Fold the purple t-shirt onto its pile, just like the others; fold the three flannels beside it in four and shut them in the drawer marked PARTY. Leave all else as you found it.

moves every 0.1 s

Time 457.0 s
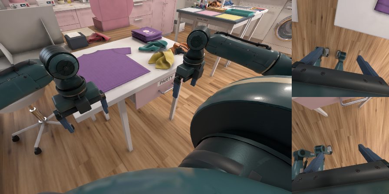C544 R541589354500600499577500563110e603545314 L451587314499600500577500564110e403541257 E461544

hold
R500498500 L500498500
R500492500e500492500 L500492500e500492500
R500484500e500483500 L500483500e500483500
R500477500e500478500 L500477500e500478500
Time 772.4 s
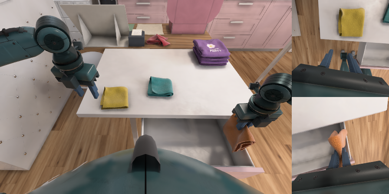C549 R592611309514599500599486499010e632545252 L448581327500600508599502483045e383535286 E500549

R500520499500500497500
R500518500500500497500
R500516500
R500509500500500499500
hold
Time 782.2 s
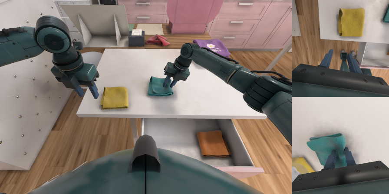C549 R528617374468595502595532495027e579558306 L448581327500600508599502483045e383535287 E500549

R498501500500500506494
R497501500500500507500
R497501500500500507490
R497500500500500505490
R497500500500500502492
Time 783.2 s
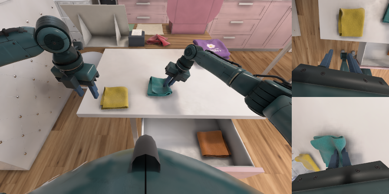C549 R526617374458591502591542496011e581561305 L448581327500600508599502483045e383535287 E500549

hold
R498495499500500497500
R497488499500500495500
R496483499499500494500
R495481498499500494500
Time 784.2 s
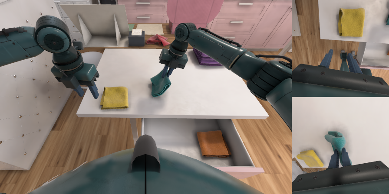C549 R522598371478598501597522495011e578549309 L448581327500600508599502483045e383535286 E500549

R497469488500499493500
R496474486500499493500
R496479483499500493500
R495484478499500494500
R495488472500499496500
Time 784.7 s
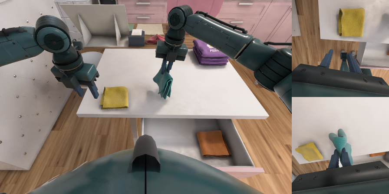C549 R520585361490599501599510496010e579542310 L448581327500600508599502483045e383535286 E500549

R494491465500499497500
R494493461499499497500
R494495460499499497500
R493498460499499498500e510500496
R493501460e510500496
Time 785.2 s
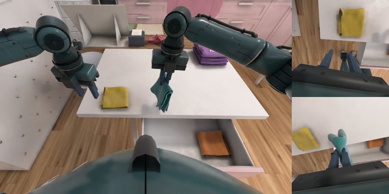C549 R516583340494600501600506498010e585542308 L448581327500600508599502483045e383535286 E500549

R492503459
R492505459499500501500
R491506460500499502500
R492508465500499502500
R493510470
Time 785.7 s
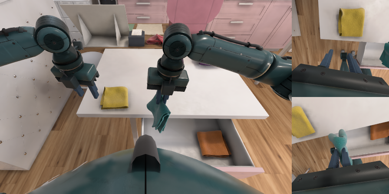C549 R512586319492600501600508499010e589545306 L448581327500600508599502483045e383535286 E500549

R494514476499500502500
R495519481499500503500
R496526486500500503500
R496531489500500502500
R497532492500500502500
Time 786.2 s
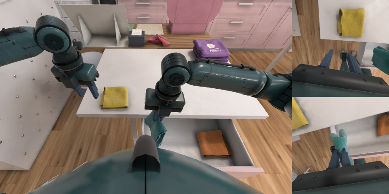C549 R509599311488599500599512498010e590553304 L448581327500600508599502483045e383535286 E500549

R498530495500500503500
R499527497500500503500
R499524499500500503500
R499522500500500503500
R499521500
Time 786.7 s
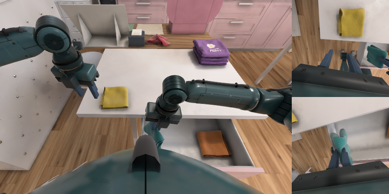C549 R509612309483599500599517498010e592562299 L448581327500600508599502483045e383535286 E500549

R499519500500500502500e503507495
R499517500e503505496
R500509500
R500503500500500501500
R500500500
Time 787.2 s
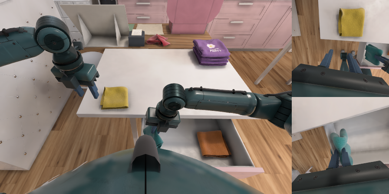C549 R508619309481598500598519498010e593564298 L448581327500600508599502483045e383535286 E500549

hold
hold
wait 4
R497506500501500503500
R495512500501500506500
R495517501500500508500
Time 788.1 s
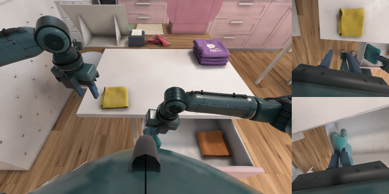C549 R507622309476597500597524499010e594566296 L448581327500600508599502483045e383535286 E500549

R496519502500500510500
R499521503500500510500
R502523503500500510500
R506523503500500511500
R510521503501500511500
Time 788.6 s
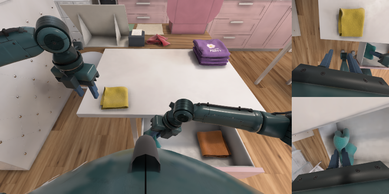C549 R508634311457591500591543499011e601572287 L448581327500600508599502483045e383535286 E500549

R516517503501500511500
R521515503500500511500
R523515502500500511500
R521516501500500511500
R518517501500500511500
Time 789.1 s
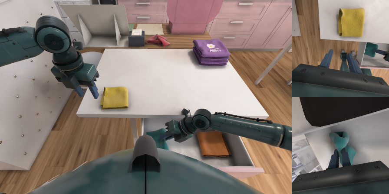C549 R518642312442581501581558499011e611572276 L448581327500600508599502483045e383535286 E500549

R515517500500500510500
R511518500501500508500e504504490
R507517501501500508500
R503515501500500507500
R500513500500500505500
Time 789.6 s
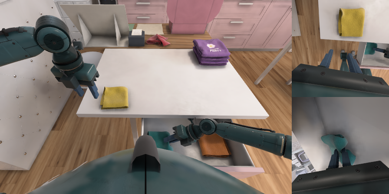C549 R524652312429570501570571499011e613575270 L448581327500600508599502483045e383535286 E500549

R499508499
hold
hold
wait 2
R502502500
R503503500500500500511
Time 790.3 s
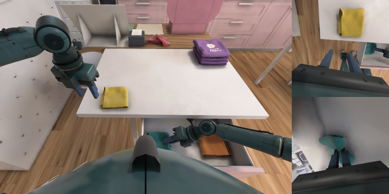C549 R524654312428570501570572499011e612577269 L448581327500600508599502483045e383535286 E500549

R502501500
R499499500500500500516
R496496500
R494495500
hold
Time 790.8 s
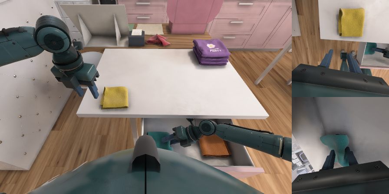C549 R523653312428570501570572499034e612577269 L448581327500600508599502483045e383535286 E500549

hold
R500499500
hold
hold
hold
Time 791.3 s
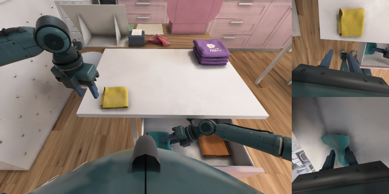C549 R523652312428570501570572499034e612577269 L448581327500600508599502483045e383535286 E500549

R509496500 L501500501500500500503
R518491500 L502500502500499501508
R522488500 L504500504
R522485500500499500503 L505500505500499501500
R522480499 L506501507499498501500
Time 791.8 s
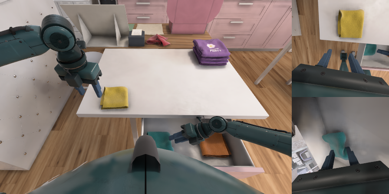C549 R531647312428570501570572499037e618572266 L450581328498600508599503485053e385535289 E500549

R522476499500500499500 L508501509499497502500
R522472498500500498500 L511501510499497502500
R523467497 L513502512499496502500
R526466497499503501500 L513504514499496502500
R530467496498506503500 L514505514499496502500
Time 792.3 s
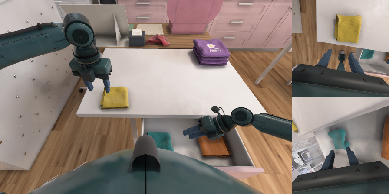C549 R544631311429571502571571498037e627559258 L455582335494600506599506491053e393535296 E500549

R534468495496510505500 L515508515499496503500
R537467494495513507500 L516511516499496503500
R538469494496514509500 L515514516500496503500
R539472493496515510500 L515516515500495503500
R538478493495516509500 L514516514499495503500
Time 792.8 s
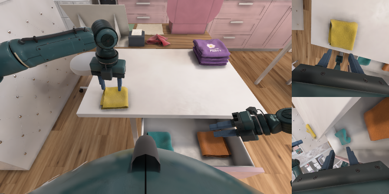C549 R565614308423562515558578476037e634539242 L464589343488599503599512499053e405538304 E500549

R535483494495515509500 L512514512499496502500
R526490495497512507500 L508511509
R517495496498508505500 L505508506500499501500
R512497497498507504500e500496491 L504506504500499501500
R512497497497507503500e500500487 L505505504
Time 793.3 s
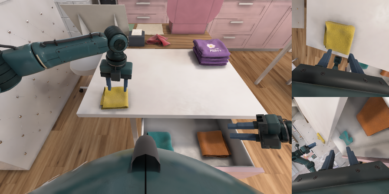C549 R578608305421554529541582460037e634529234 L468595348485599501599515504053e412540307 E500549

R513497497497507503500e500503484 L505505504500499500500
R515497495497507503500e499505481 L505507505
R516497495497509504500e498506478 L505508506500499501500e509500503
R517496494497510505500e498507476 L505508506500498501500
R518496493497511506500e497507476 L506508506500498501500
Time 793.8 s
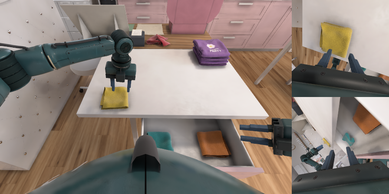C549 R586607302422550538529582451037e633531224 L471598350484599500599516506053e417541309 E500549

R520497492496512506500e495507475 L506510506499498501500
R518497493496512506500e495507475 L506510506499498501500
R516498493497511506500e495505477 L504509504500498501500
R514498493497510505500e495504480 L504508504500499501500
R513499493497509504500e494505482 L503508503500499501500e506503501
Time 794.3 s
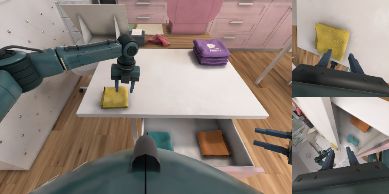C549 R596605298427545551508580441037e630534211 L473603353482598498598518509053e423543311 E500549

R510499494498508504500e494504485 L503507502500499501500
R508500495498507503500e495502488 L502505502
Re497502493
R501500500
hold
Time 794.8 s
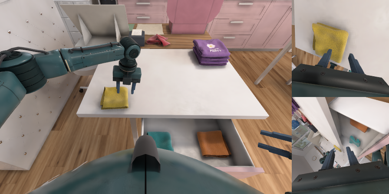C549 R599605296430544557499579438037e628536206 L474606354481598498598519510053e424544311 E500549

hold
L498507502
L497514504
L497517503
L499516501
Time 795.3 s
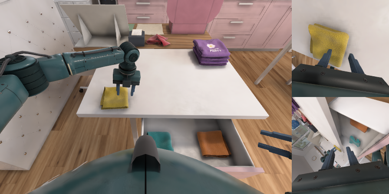C549 R599605296430544557500579438037e628536206 L473610355481598498598519510053e425546311 E500549

L500515499
L500513499
L500511500
L500508501500499500495
L499504500500499501500
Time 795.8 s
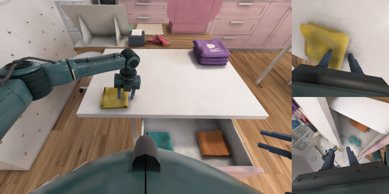C549 R599605296430544557500579438037e628536206 L473617355481598498598519511049e426550310 E500549

L498502500500500502493
L497502500
L497502499499500502495
L497502499499500503500
L497502500500500503495
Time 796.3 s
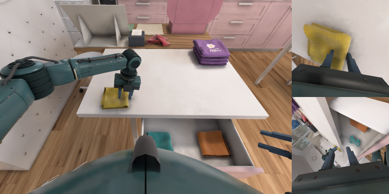C549 R599605296430544557500579438037e628536206 L472617355476597497596524510036e427549311 E500549

L497502500500500503500
L497502499500500503494
L496502499499500504500
L497501500499500504495
L496502500499500505500
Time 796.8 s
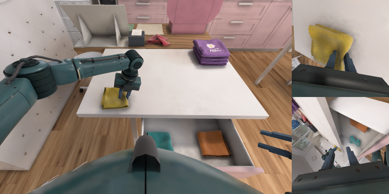C549 R599605296430544557500579438037e628536206 L470616355470595497595530510025e429549311 E500549

L497502499499500506494
L496502499499500507500
L496502500499500508490
L496501500500500506490
L496501499500500503492
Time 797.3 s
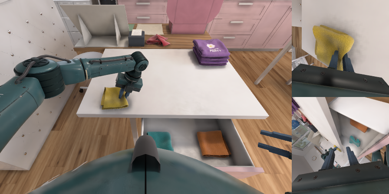C549 R599605296430544557500579438037e628536206 L469616355458591496590542510013e434549312 E500549

L497502499500500501492
L498503500500500500494
L499504500499500500495
L499504500499500500495
hold
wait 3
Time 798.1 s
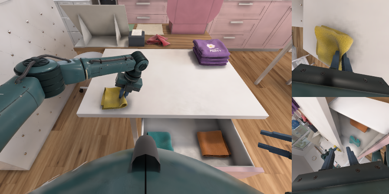C549 R599605296430544557500579439037e628536206 L469616355458591495590542509010e435549312 E500549

L497496499500500497500
L495489499501500494500
L494483500501500493500
L495478500500500493500
L497476499500501493500e480486497
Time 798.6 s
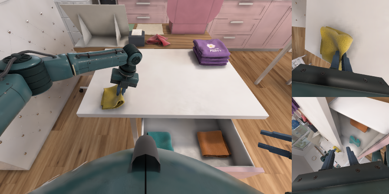C549 R599605296430544557500579438037e628536206 L466609354467594497594534510009e426546311 E500549

L499475498501501492500e482485498
L502472497501500492500
L504468494500501493500
L507466492500501493500
L509467489500501493500
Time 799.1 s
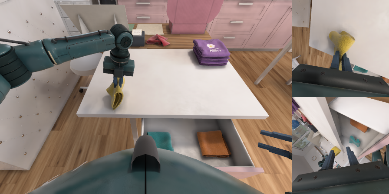C549 R599605296430544557500579438037e628536206 L468593352480598499598520508009e418538310 E500549

L512474487500501493500
L514483486500501493500
L519489483500501494500
L525492480500501495500
L531494477500502496500e511498504
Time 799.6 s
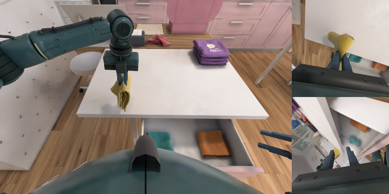C549 R599605296430544557500579438037e628536206 L477583343491600500599509506009e416536309 E500549

L535495475500501496500e515497505
L538496474500501495500
L539497474500501495500
L540499475500501495500
L540500477500502496500
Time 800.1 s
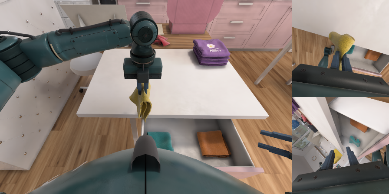C549 R599605296430544556500579438037e628536206 L498581329498600500600502504009e427536312 E500549

L539501478500502496500
L539502478500502496500
L540504479500502496500
L540506480500501496500e530502501
L539508482500501496500
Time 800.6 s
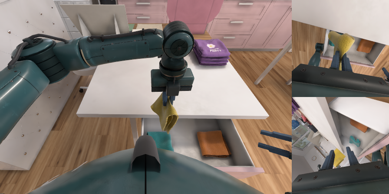C549 R599605296430544557500579438037e628536206 L517583319504600500600496501009e443538314 E500549

L538508484500502495500
L536509487500502495500
L533511490500502496500
L533514492500501496500
L532517494500500495500
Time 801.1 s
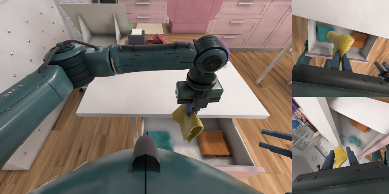C549 R599604296430544557500579438037e628535205 L539588311511599500599489499009e458541312 E500549

L530521495500500495500
L527524497500500495500
L522525498500500495500e514513493
L516525498500500496500e509512494
L512525499501500496500e503511496
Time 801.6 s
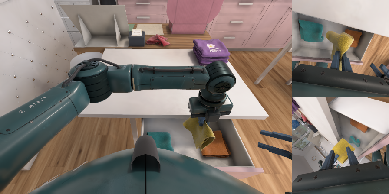C549 R599605296430544556500579438037e628536206 L552602309518598499598482499009e468549308 E500549

L508525500501500496500e502513497
L506522500500500497500
L505521500500500497500
L503521500500500497500
L502519500
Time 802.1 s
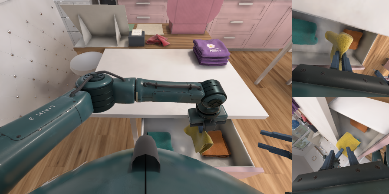C549 R599605296430544556500579438037e628536206 L555613309523597500597477499009e468556306 E500549

L501511500
hold
L500500500500500499500
hold
hold
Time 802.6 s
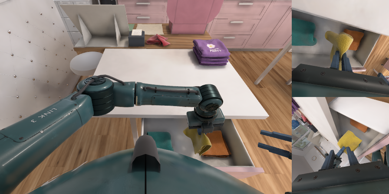C549 R599605296430544557500579438037e628536206 L556618309524597500597476499009e468558305 E500549

hold
hold
hold
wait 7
L499500500 B500499500
L498500500
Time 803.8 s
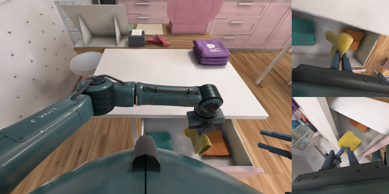C549 R599605296430544557500579438037e628536206 L556617309524597500597476499009e468558305 E500549

L498500501 B500498500
L497500500 B500497500
L497500500 B500496500
L496500500 B500496500
L495500501 B500495500
